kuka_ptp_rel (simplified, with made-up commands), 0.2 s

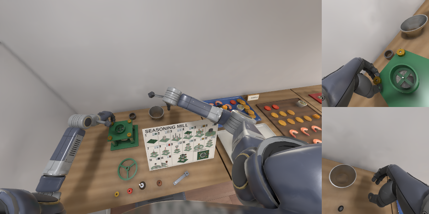R joints 35 57 -83 99 22 -93 76, 523 -139 223, 0 0 -100, 93 -36 0, 32, tips 15 23 124, 24 70 125, 6 70 126, -10 40 66, -21 39 59. L joints 70 37 -80 93 39 -61 -4, 511 251 135, 0 0 -100, -95 31 0, 17, tips 16 -30 124, 23 -62 126, 6 -62 125, -10 -41 59, -21 -40 53. Torso joints 767. Base. Camera 107 -12 761, 61 -10 -79, -17 -99 0

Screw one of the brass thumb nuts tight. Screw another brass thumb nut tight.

R: PTP_REL {A1 -0.01, A2 0.01, A3 0.01, A4 -0.05, A5 0.02, A6 0.03, A7 -0.02}
R: GRIP(31.5)
L: PTP_REL {A1 -3.33, A2 7.20, A3 0.89, A4 -8.13, A5 21.66, A6 -1.33, A7 -27.12}
L: GRIP(2.6)
L: SET_ring({ring_x 0.1, ring_y -0.1, ring_z -1.6})
L: SET_little({little_x -0.5, little_y -1.1, little_z -1.9})
